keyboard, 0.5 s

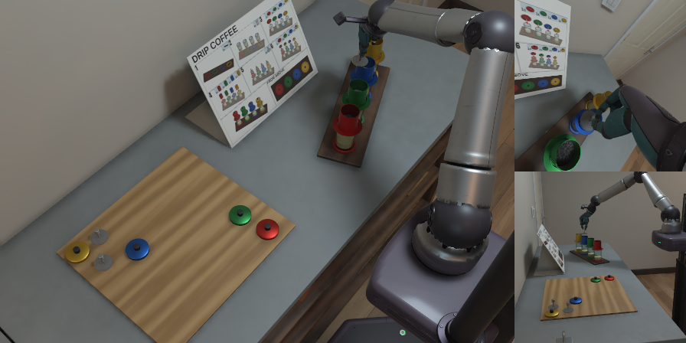R 298 1092 1250, 0 100 0, 6 0 100, 2, tips 16 34 124, 16 57 126, 7 45 62, -10 43 56, -22 42 50. Base. Camera 2180, 0 80 60, 100 0 0

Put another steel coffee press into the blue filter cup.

> d13 f13 w13 e1 x2
